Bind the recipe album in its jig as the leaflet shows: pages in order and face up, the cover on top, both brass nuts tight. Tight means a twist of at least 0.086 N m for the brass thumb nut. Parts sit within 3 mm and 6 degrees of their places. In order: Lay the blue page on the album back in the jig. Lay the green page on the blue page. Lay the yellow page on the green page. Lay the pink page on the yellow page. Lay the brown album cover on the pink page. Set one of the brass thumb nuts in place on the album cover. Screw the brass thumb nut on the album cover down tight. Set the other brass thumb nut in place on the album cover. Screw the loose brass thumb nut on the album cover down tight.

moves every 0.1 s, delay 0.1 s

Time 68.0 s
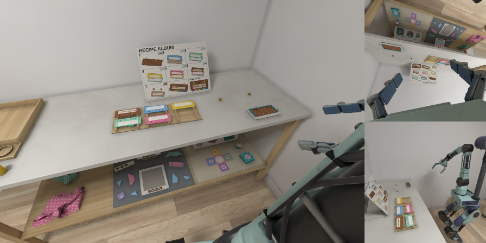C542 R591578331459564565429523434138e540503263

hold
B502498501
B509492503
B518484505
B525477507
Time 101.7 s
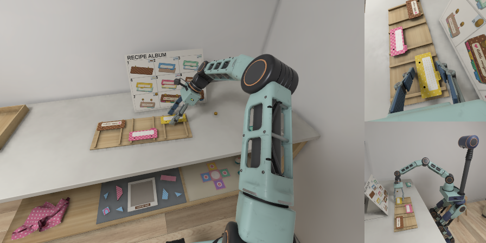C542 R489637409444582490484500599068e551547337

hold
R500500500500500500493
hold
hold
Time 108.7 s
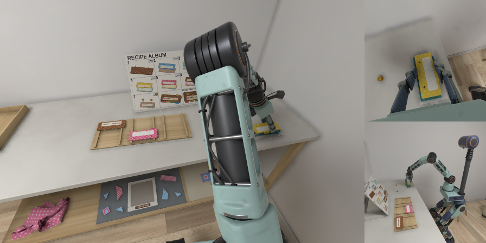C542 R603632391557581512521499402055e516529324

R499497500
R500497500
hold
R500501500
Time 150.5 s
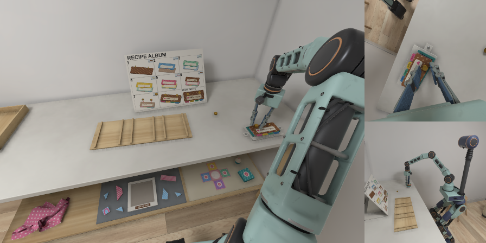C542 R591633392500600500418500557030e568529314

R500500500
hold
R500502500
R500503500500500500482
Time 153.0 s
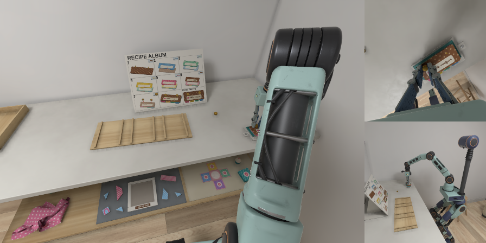C542 R591633392500600500597500477017e551529322

R501502501500559500500
R501502500500559500500
R501502500499559500500
R501502500499559500500
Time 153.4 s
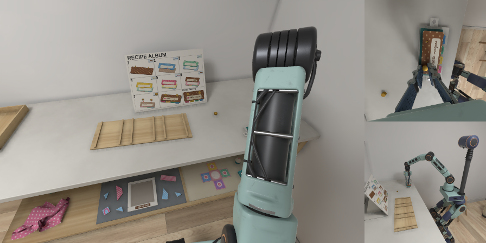C542 R591633392499600500553500415017e545530325

R501502500499559500500
R501502500499558500500e483508510
R501502500499558500500
R500503499499559499500
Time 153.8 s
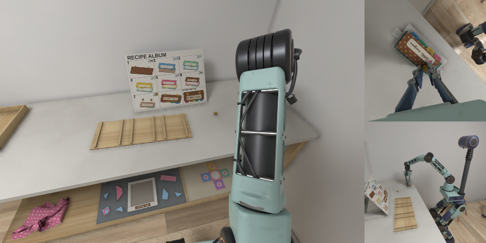C542 R591633393499600500468500405017e539533328

R501503499499559500500
R501503499499559500500
R501503499499557500500
R500503499499547500500
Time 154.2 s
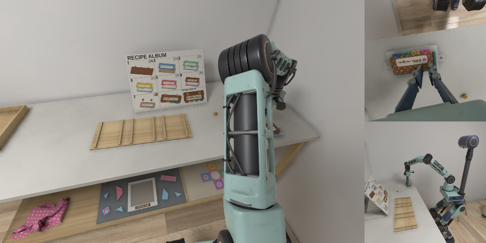C542 R591634393500600501403500476017e533536332

R500503499499535500510
R500503499499520500500
hold
hold
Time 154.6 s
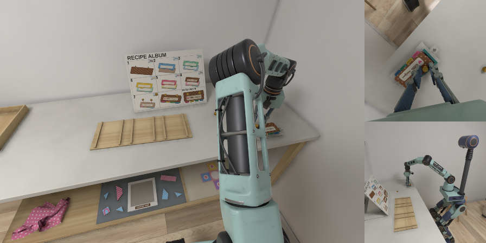C542 R591634393500600500404500529027e530539334

R501500500500497500500
R500499500500477500500
R500499500500454500500
R500499500500444500500
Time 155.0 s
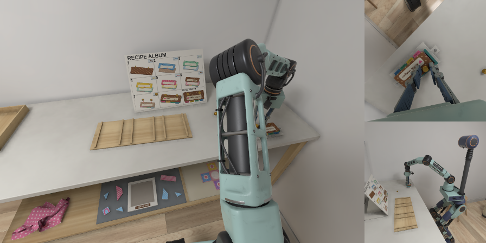C542 R591634392500600500401500516027e531538333

R500500500500441500500
R500500500501440500500
R500500500501441500500
R500499500500441500500
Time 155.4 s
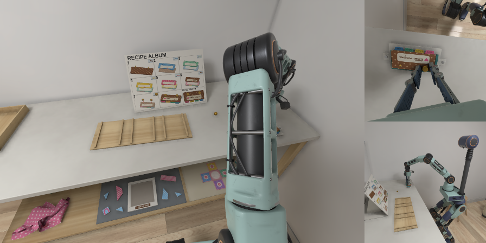C542 R591634392500600500424500435027e536534330

R499499500500441500500e511496494
R500500500500440500500
R500500500500441500500
R500499501501441500500
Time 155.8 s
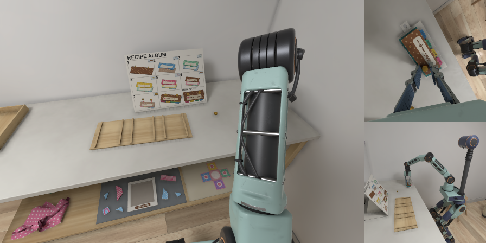C542 R591634392500600500503500400027e542531327

R499500500501441500500
R500500500500441500500
R500500500500441500500
R500500500500442500500
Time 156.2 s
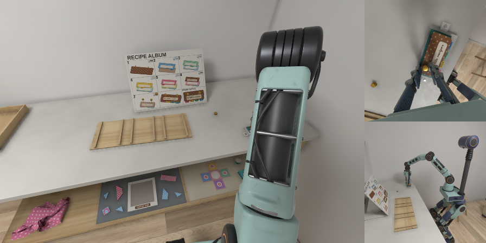C542 R591634392500600500580500440027e548529323

R500499500500442500500
R500500501500441500500
R500500500501440500500
R499500500501441500500
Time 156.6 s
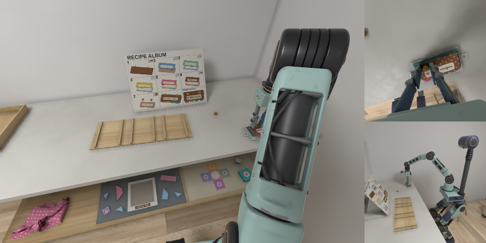C542 R591634393500600500597500525027e554529321

R499499500500441500500
R500500500500442500500
R500500500500441500500
R500500500500441500500
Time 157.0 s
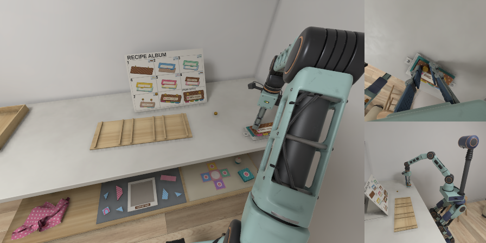C542 R591633392500600500542500591027e560528318

R500500500501441500500
R500500500501441500500
R500500500500444500500
R500500500500463500500
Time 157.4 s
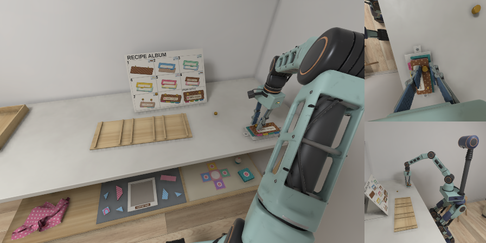C542 R591633392500600500455500589027e566529315

hold
hold
R500500501500500500500
hold
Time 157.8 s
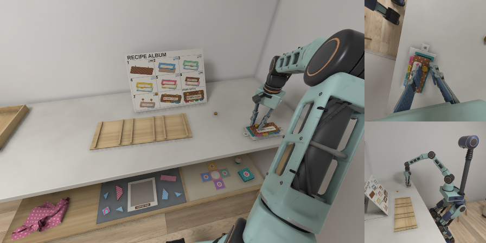C542 R591633392500600500429500570027e568529314

R500500500500500500485
hold
hold
hold
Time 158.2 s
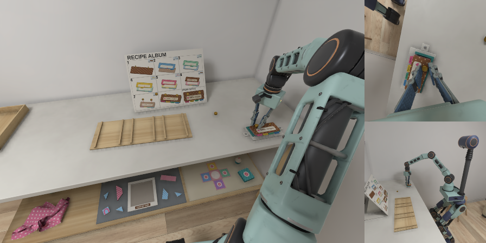C542 R591633392500600500429500570017e568529315

hold
R499500500500500500493
R499500500500503500500
R499500500500522500500
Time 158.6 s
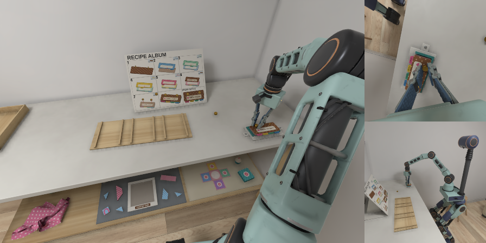C542 R591633392500600500429500570017e568529314

R500501500500544500500
R500501500500555500500e484497507
R500501501500557500500
R500501501499556500500
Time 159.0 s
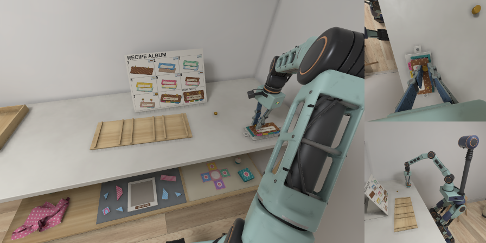C542 R591633392500600500466500594017e564528316

R500501500499556500500
R500501500500556500500
R500501500500557500500
R500501500499557501500
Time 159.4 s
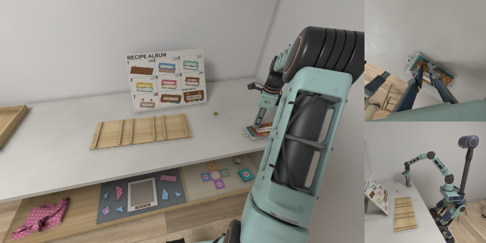C542 R591634392500600500557500582017e558528318

R500501500499557501500
R500501500499557500500
R500501500499557500500
R500501500500557500500
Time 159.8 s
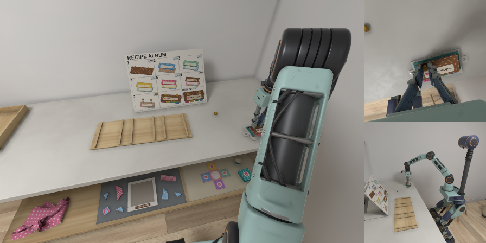C542 R591634393500600500600500510017e553528321

R500501500500557500500
R500501500499556500500
R500501500499557500500
R500502500500557500500
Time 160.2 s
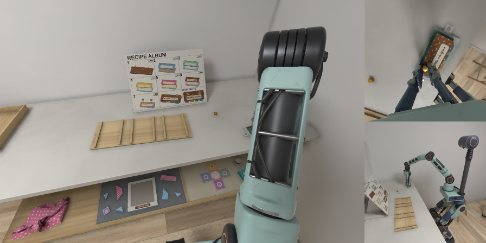C542 R591633392500600500572500431017e547530324

R500502500500557500500
R500502500499557500500
R500502500499557500500
R500502500500557500500e485508509
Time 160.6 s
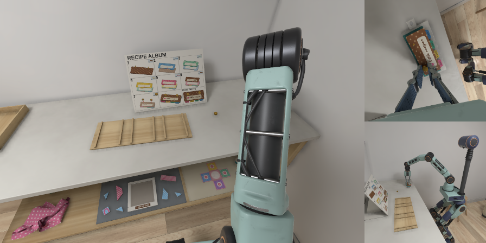C542 R591633393500600500495500400017e542531327

R501502500500557500500
R501502500499557500500
R501502500499557500500
R501502500499557500500
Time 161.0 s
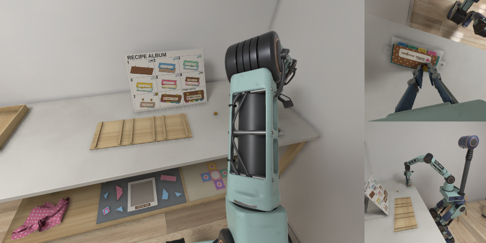C542 R591633393500600500421500439017e536534330

R501502500499556500500
R501502500499545500500
R501502500500533500510
R501502500500519500500
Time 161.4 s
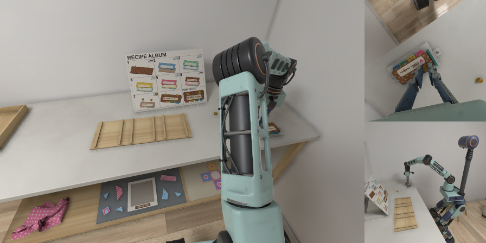C542 R591633393500600500401500513017e531538333

hold
hold
R500500499500497500500
R500500500500478500500
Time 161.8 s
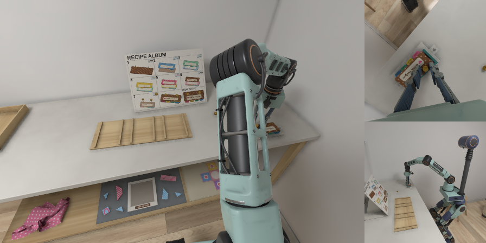C542 R591634393500600500405500530027e530539333

R500499500500455500500
R500499500500443500500
R500499500501441500500e510491493
R500500500501441500500
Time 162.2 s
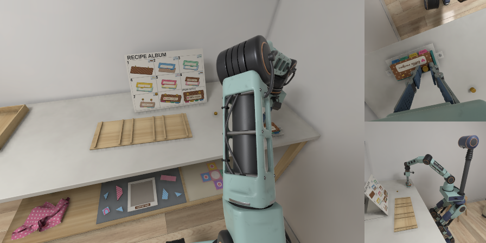C542 R591634392500600500403500474027e534536331

R500500500501441500500
R500500500500441500500
R500499500500442499500
R499500500501441500500
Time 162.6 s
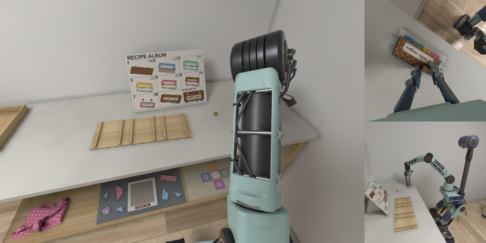C542 R591634392500600500450500413027e539533328

R500500500501441500500
R501500500500441500500
R500499500500441500500
R500499500500441500500
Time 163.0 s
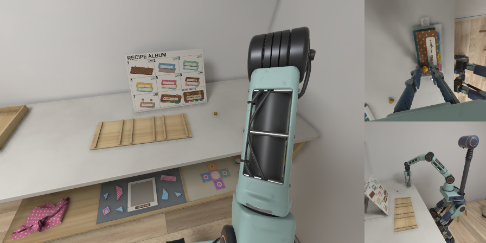C542 R591634392500600500536500407027e545530325

R500500500500441500500
R500500501500441500500
R500499500501441500500
R500499500501441500500
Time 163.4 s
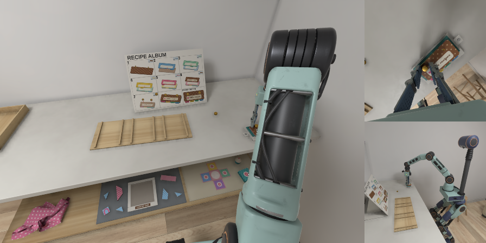C542 R591634392500600499598500480027e551529322

R500500500500441500500
R500501500500441500500
R500500500500441500500
R500499500500440500500
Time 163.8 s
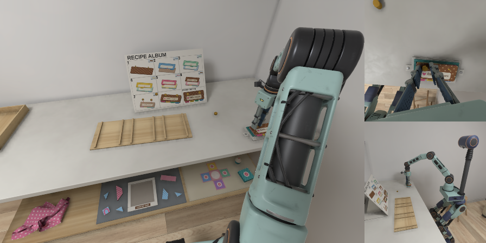C542 R591634392500600500584500554027e557528319

R500500500500440500500
R500500500501441500500
R500500500501441500500e510500495
R500500500500441500500
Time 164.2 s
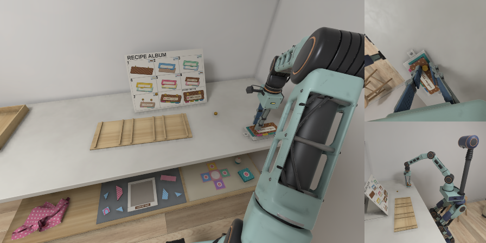C542 R591634392500600500498500600027e563529316

R500500500500443500500
R500500500501453500500
R500500500501466500500
R500500500500481500500
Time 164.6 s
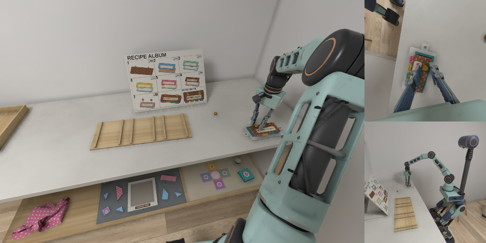C542 R591634392500600500426500567027e568529315

R500500500500493500500
hold
hold
R500500500500501500485
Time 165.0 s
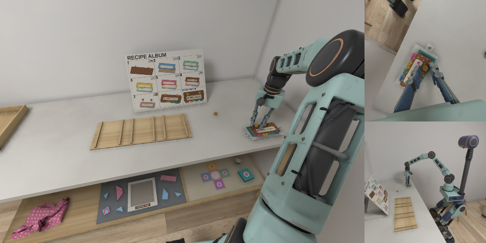C542 R591634392500600500415500552027e569530314

hold
hold
hold
hold
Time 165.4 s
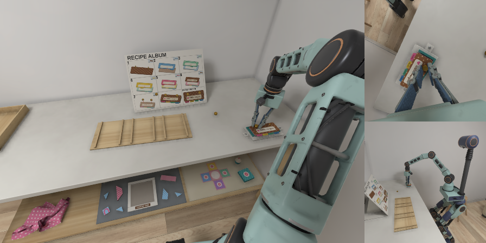C542 R591634392500600500415500553017e569530314

hold
R500500500500503500492
R500500500500522500500
R500500500499545500500
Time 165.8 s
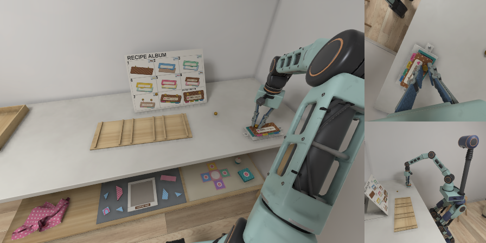C542 R591634392500600500416500555017e569529314

R500501500499557500500
R499501500500559500500
R499501500500559500500
R499501500499559500500
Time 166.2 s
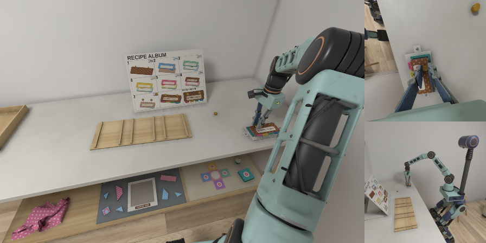C542 R591634392500600500478500598017e564528316

R499501500499558500500
R499501500500558501500
R499501501500559501500
R499501501499559500500
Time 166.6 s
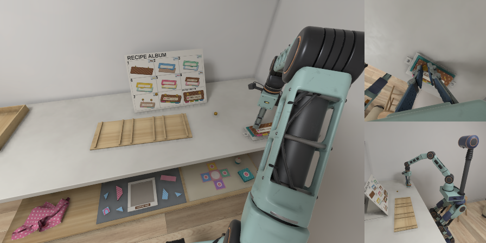C542 R591634392500600500562500578017e558528318

R500501501499559500500
R500502500500559501500
R500502500500559501500
R500502501499559500500
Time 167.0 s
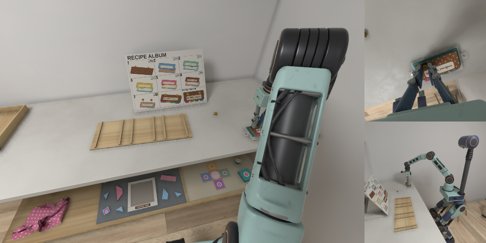C542 R591634392500600500600500500017e552528321

R500502501499559500500
R500502500500559500500
R501502500500559500500
R501502500499559500500
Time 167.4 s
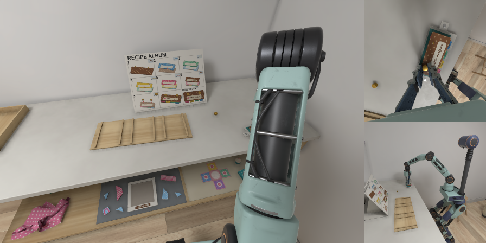C542 R591634392500600500572500430016e547530324

R501502500499559500500e484508510
R501502500499559500500
R501502500499560500500
R501503500499560500500
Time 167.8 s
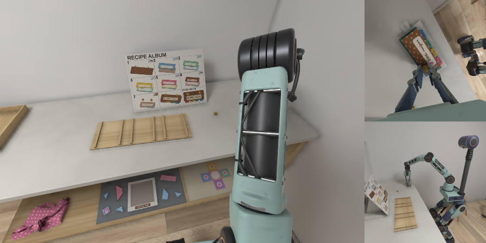C542 R591633393500600500491500400016e540532328

R501503499499559499500
R501503499499559499500
R501503499499560500500
R501503499499559500500
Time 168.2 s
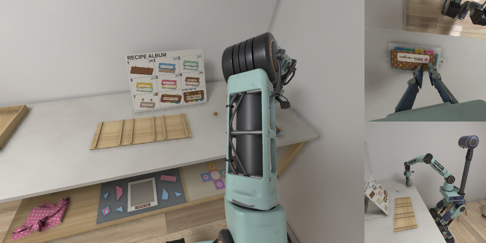C542 R591633393500600500417500445016e535535331

R501503499499548500500
R501503499499535500510
R501503499499520500500
hold
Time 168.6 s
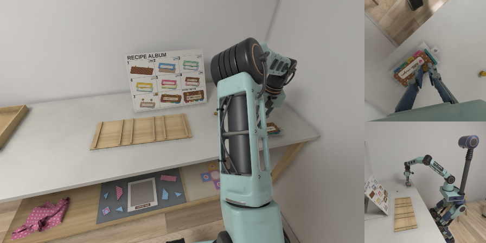C542 R591633393500600500403500525017e530539333

R501500500500501500500
R501500500500497500500
R500500500500477500500
R500499500500455500500
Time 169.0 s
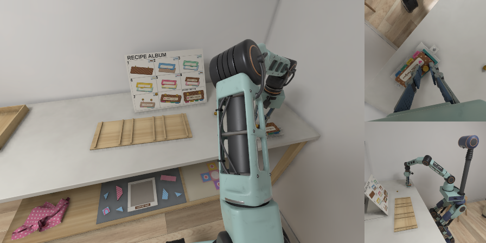C542 R591634393500600500404500529027e530539334

R500499500501443500500
R500499500501441500500e510491493
R500500500500441500500
R499500500500441500500
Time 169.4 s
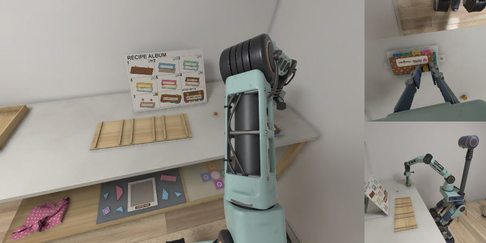C542 R591634392500600500411500454027e535535331

R500500500501441500500
R500499500501441500500
R500499500500441500500
R500500500500441500500
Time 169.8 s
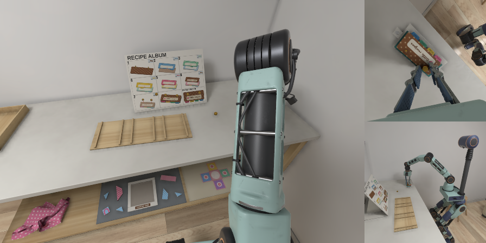C542 R591634392500600500480500402027e540532327

R500500500501441500500
R500500500501441500500
R500499500500441500500
R500500500500442500500
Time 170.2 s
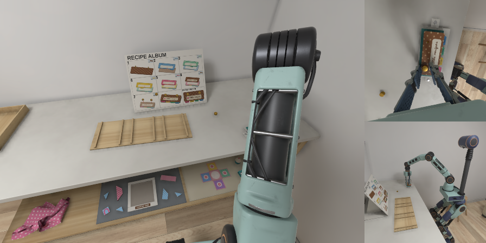C542 R591634392500600500564500423027e547530324

R500500500500441500500
R500500500501441500500
R500499500501441500500
R500499500500441500500
